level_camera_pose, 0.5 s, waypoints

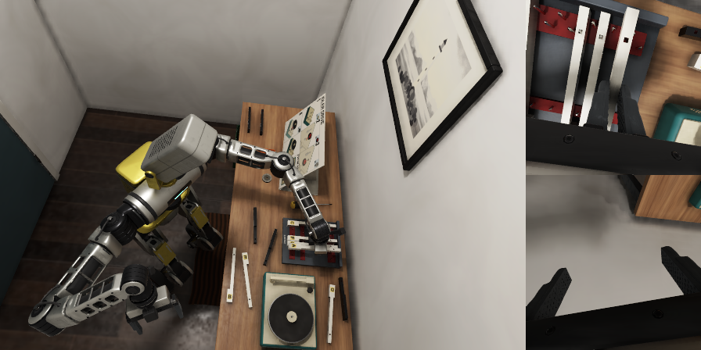R -180 1089 132, 23 91 -36, 93 -9 37, 110. L 389 1314 450, 25 97 -1, -4 0 -100, 11. Base. Camera 1404, 10 85 51, 99 -11 0
R455772283523591464593491537110 L597829363525597499496500400011 B500500500

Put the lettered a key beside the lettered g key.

L598831363526597499496500400000
